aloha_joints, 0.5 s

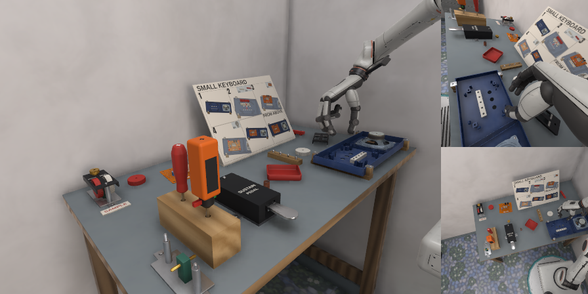R joints 29 20 96 11 88 -112, 545 -116 93, -25 12 -96, 65 75 -7, 42, tips 21 32 177, 34 95 179, 9 96 178, -14 57 94, -30 55 84. Torso joints 441. Camera 55 762 364, 77 -55 -33, -59 -80 -4
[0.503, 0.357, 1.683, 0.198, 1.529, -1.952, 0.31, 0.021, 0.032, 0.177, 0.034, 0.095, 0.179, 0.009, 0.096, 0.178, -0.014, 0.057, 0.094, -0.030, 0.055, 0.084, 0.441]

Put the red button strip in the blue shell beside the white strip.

[0.495, 0.305, 1.731, 0.332, 1.218, -1.554, 0.19, 0.022, 0.045, 0.175, 0.033, 0.088, 0.178, 0.009, 0.089, 0.177, -0.014, 0.057, 0.093, -0.030, 0.055, 0.084, 0.441]
